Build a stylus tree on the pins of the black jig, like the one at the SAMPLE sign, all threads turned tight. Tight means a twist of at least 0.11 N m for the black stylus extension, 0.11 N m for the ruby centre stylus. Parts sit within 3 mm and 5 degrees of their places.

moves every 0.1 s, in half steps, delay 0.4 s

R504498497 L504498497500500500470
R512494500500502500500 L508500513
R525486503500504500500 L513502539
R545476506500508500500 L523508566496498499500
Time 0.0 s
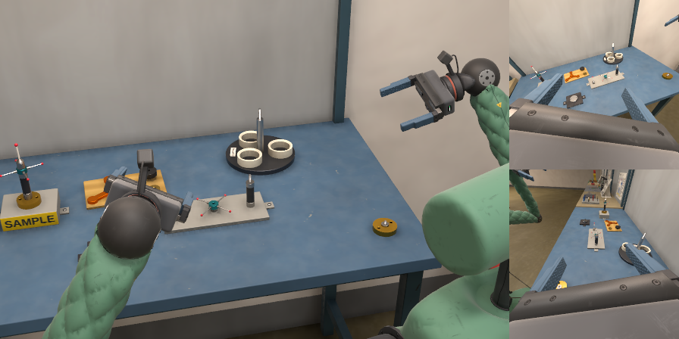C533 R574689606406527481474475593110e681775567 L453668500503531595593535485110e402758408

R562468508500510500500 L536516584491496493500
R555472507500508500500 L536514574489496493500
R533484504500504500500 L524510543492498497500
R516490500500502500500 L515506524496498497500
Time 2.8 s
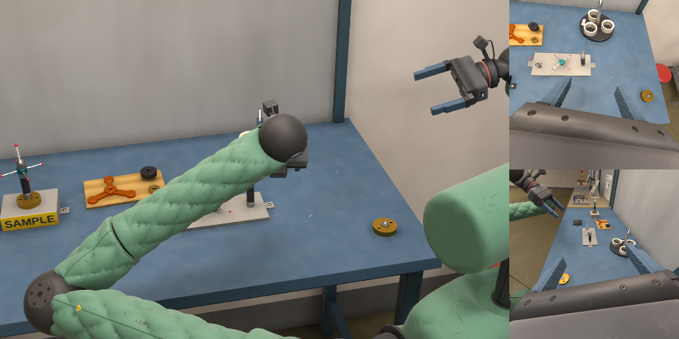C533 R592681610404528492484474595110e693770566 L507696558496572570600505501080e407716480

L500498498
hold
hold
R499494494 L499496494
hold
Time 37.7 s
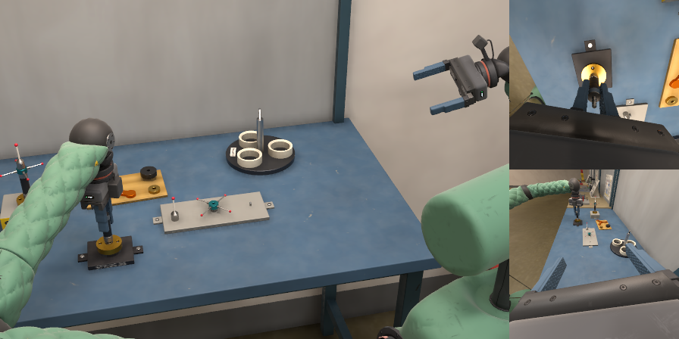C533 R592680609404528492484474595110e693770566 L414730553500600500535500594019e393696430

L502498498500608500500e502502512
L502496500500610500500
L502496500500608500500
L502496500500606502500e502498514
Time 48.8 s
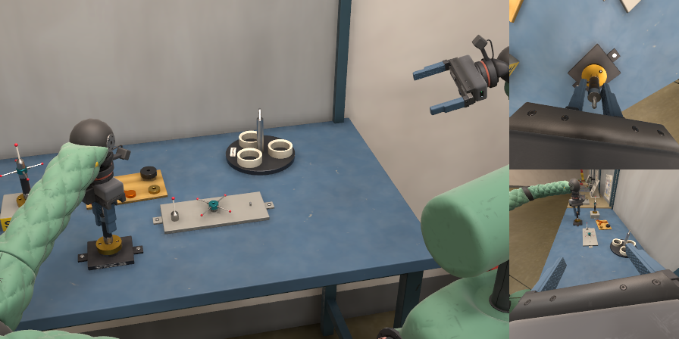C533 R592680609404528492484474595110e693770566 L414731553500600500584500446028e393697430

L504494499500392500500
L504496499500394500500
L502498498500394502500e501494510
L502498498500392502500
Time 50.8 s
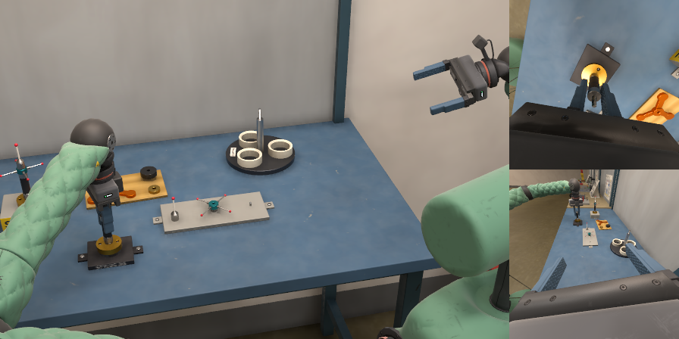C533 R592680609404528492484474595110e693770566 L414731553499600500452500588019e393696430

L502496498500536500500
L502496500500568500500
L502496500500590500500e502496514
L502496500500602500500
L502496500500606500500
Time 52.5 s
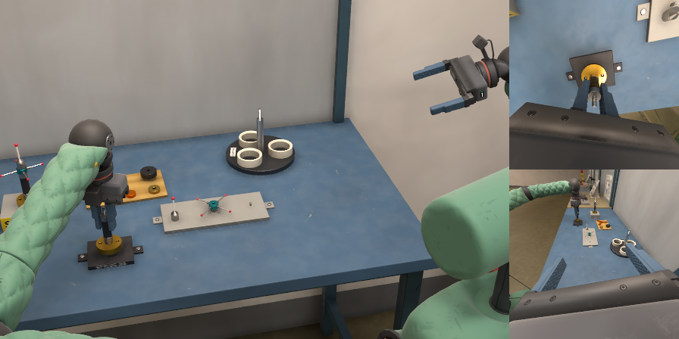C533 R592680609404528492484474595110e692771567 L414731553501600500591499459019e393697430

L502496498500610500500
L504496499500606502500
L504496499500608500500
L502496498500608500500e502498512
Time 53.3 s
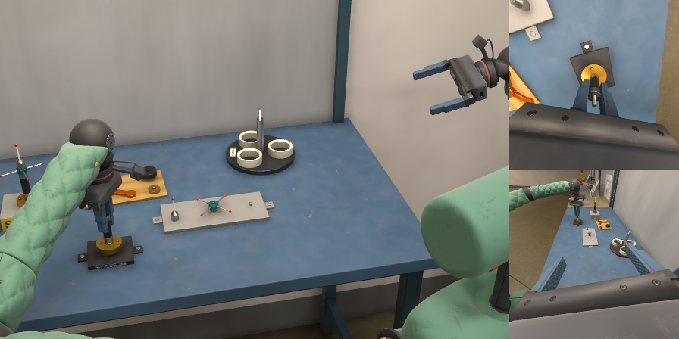C533 R592680609404528492484474595110e692770567 L414731553500600499453500412019e393698430

L504496499500584502500
L504496497500548502500
L502498498500516500500
L502496500
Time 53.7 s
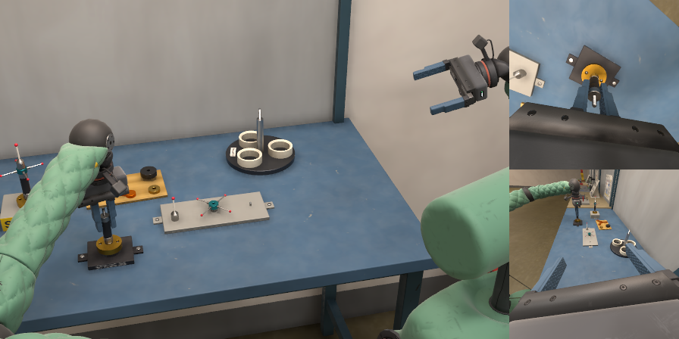C533 R592680609404528492484474595110e693770566 L414731553500600499405500470019e393699431

hold
L504496497500498500510
L504496497502492500509
L502496500502482500500
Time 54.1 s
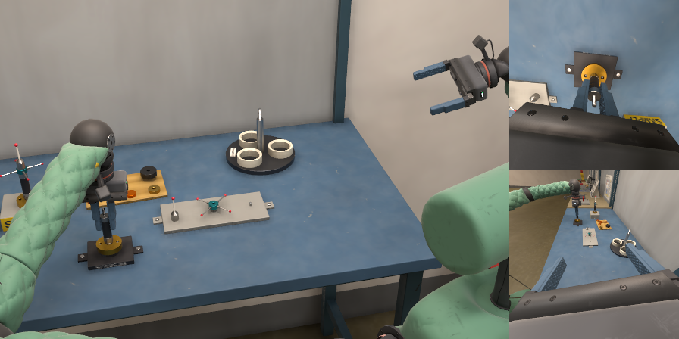C533 R592680609404528492484474595110e693770566 L414731553500600499400500492019e393699431

L502496500500460500500
L504496497498438500500
L504496497500418500500
L502496500500400500500e502496512
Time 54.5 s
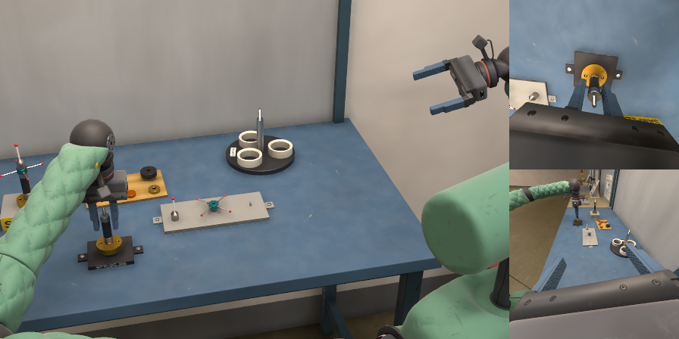C533 R592680609404528492484474595110e693770566 L414731553500600500401500485028e392699430

L502498500500396500500
L502496500500394502500
L502496498500392500500
L504496497500392500500e501494508
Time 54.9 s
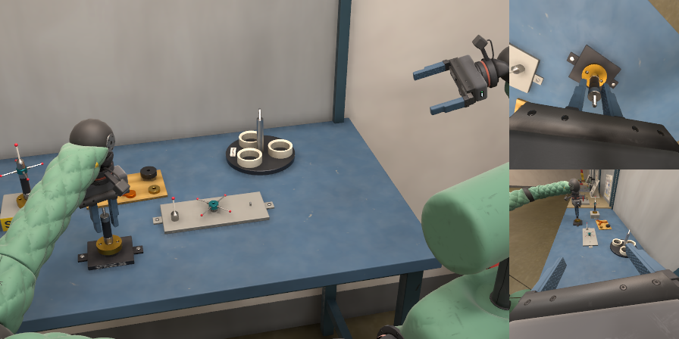C533 R592680609404528492484474595110e693770566 L414731553501600500427500432028e392699430

L502496498500392500500
L502494500500392500500
L504496499500394500500
L504496499500394500500
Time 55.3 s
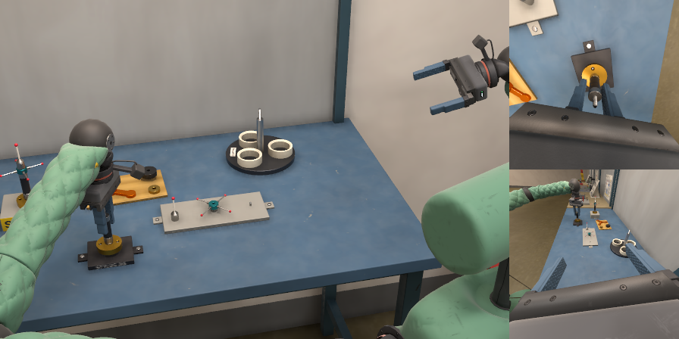C533 R592680609404528492484474595110e693770566 L414731553501600500499500400028e393699430

L502498498500394502500e501494508
L502496498500392502500
L502494500500392500500
L502496500500394500500
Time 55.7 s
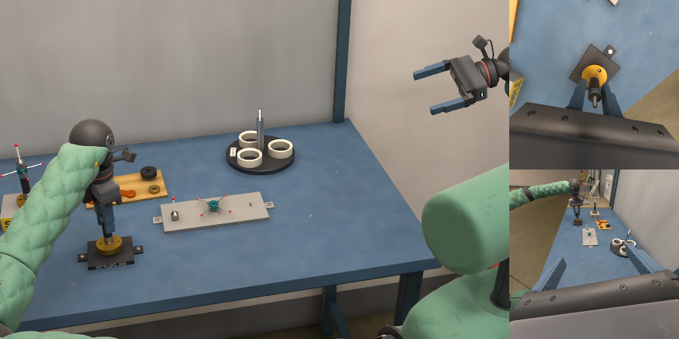C533 R592680609404528492484474595110e693770566 L414731553501600500572499431028e393699430

L502496498500394500500e502496512
L504496497500392500500
L504496499500392500500
L502498500500394500500
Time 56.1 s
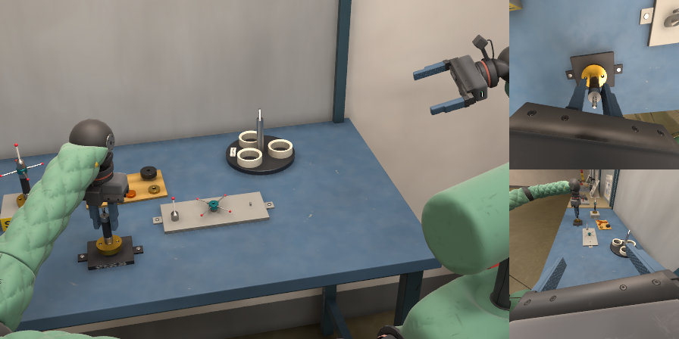C533 R592680609404528492484474595110e693770566 L414731553500600500600500505028e393698430

L502496498500392502500e502494512
L502496498500394502500
L504494499500394500500
L504496499500394500500
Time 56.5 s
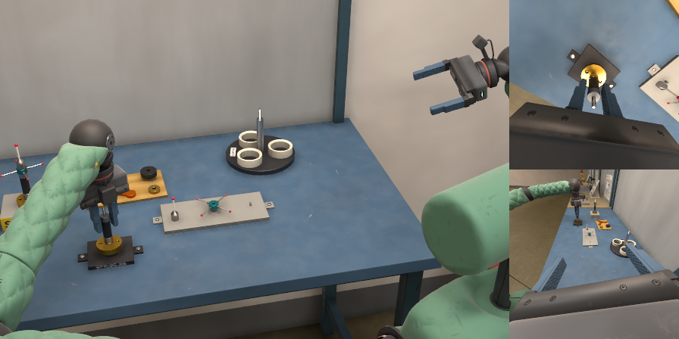C533 R592680609404528492484474595110e693770566 L414731553500600500565499576028e393698430

L502496500500404500500e502494514
L502496498500420500500
L502496498500452500500
hold
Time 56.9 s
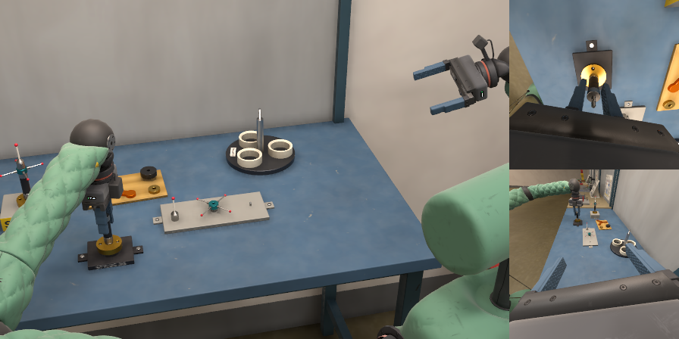C533 R592680609404528492484474595110e693770566 L414731553500600500490500599028e393697430

hold
hold
L504496497500500500472
hold
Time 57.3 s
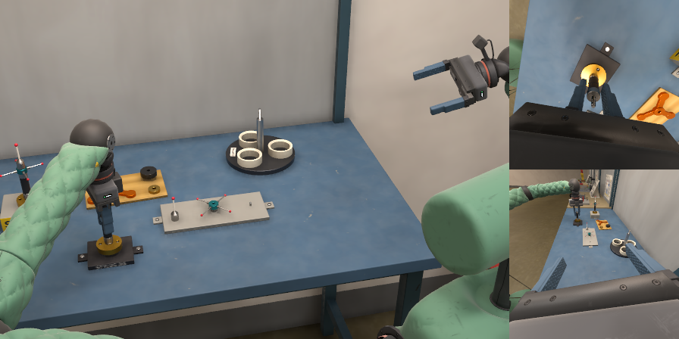C533 R592680609404528492484474595110e693770566 L414731553500600500453500588028e393696430

hold
L502496500
L502496500500520500500
L502496500500552500500
L502496500500580500500
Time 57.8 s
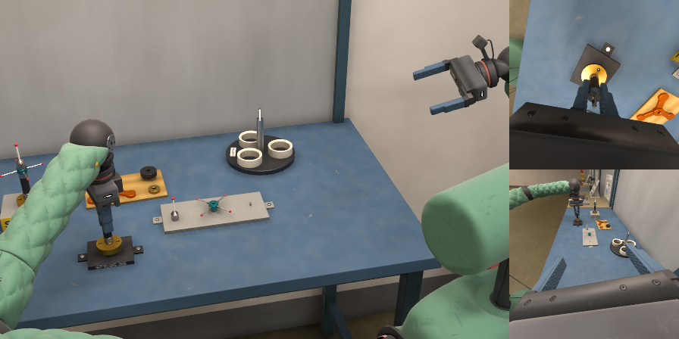C533 R592680609404528492484474595110e693770566 L414731553500600500453500588019e393696430

L502496500500596502500e502498512
L502496498502604502500
L502496498502608500500
L502496500500606500500
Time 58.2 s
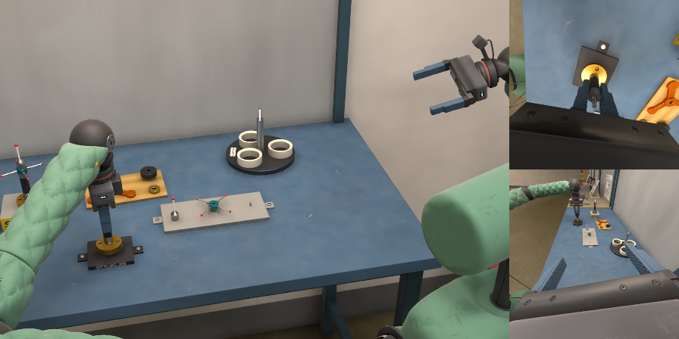C533 R592680609404528492484474595110e693770566 L414731553500600500486500599019e393697430

L504496499500606500500e500502512
L504496499500608500500
L504496499500608500500
L502498500502606500500e501504510
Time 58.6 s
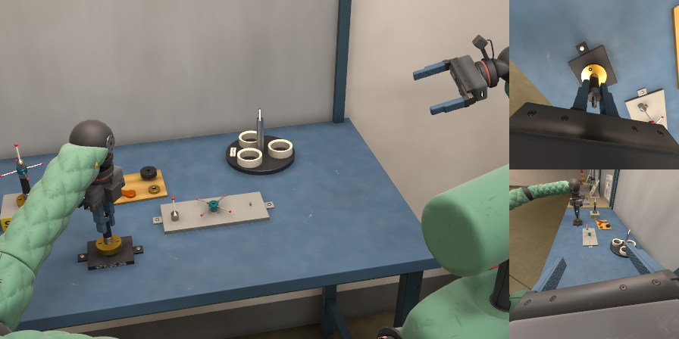C533 R592680609404528492484474595110e693770566 L414731553500600500561500579019e393698430

L502496500502606500500
L502496498500606500500
L502496500500606500500e502498514
L502496500500608500500
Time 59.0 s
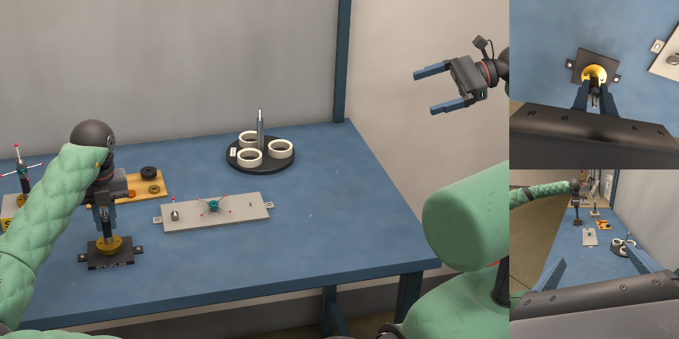C533 R592680609404528492484474595110e693770565 L414731553500600500600500509019e393698430

L502496500502608502500
L502496500502608500500
L502496498500606500500e502498512
L502496498500608500500
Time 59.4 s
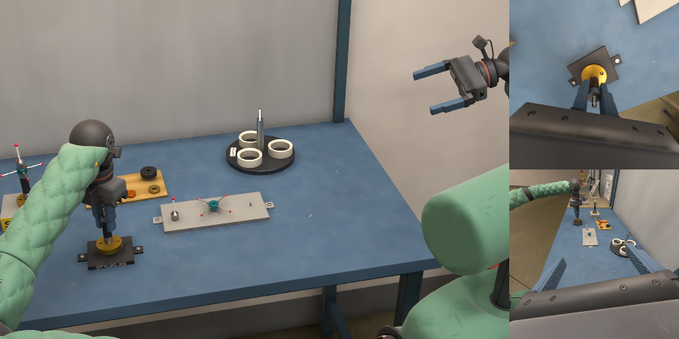C533 R592680609404528492484474595110e693770566 L414731553501600500575499434019e393698430

L502496500500606500500
L502496500500602500500
L502496500502594500500
L502496500502582500500e501496510
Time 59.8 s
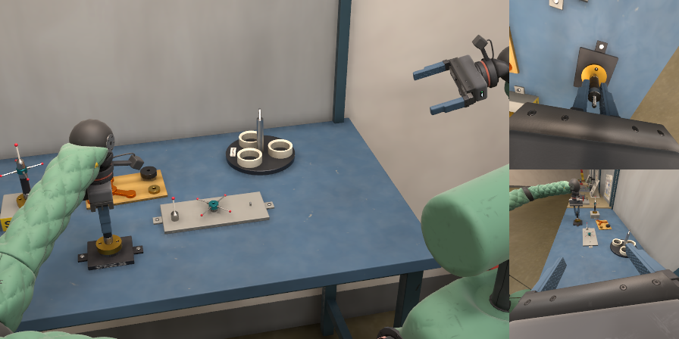C533 R592680609404528492484474595110e693770566 L414731553500600500504500400019e393698430

L504496499502568500500
L504496497500556502500
L502496498500546502500
L502496500500532500500
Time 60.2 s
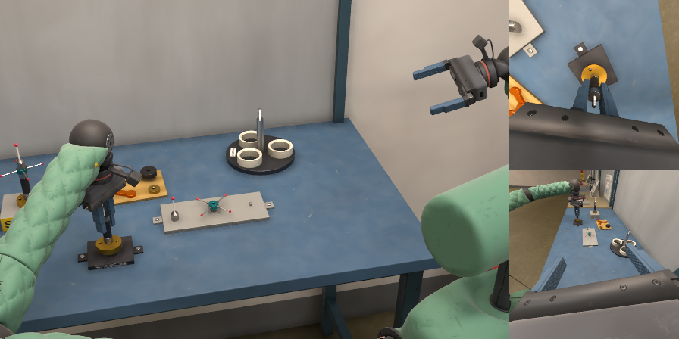C533 R592680609404528492484474595110e693770566 L414731553501600500438500422019e393699430

hold
hold
hold
L504496499500512500500
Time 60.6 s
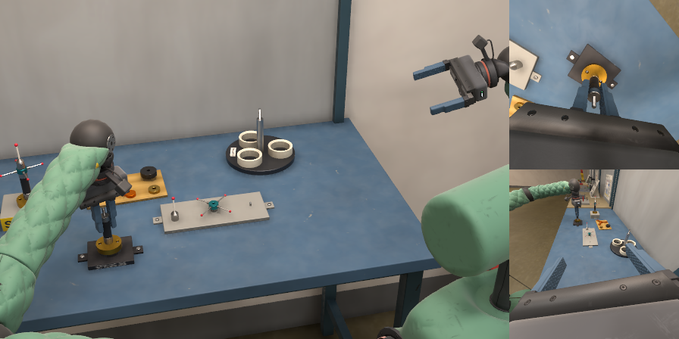C533 R592680609404528492484474595110e693770566 L414731553500600500415500447019e393699430

L504496499500524500500
L502496500500528500500
L502496498500528500500
L502496498500518500500
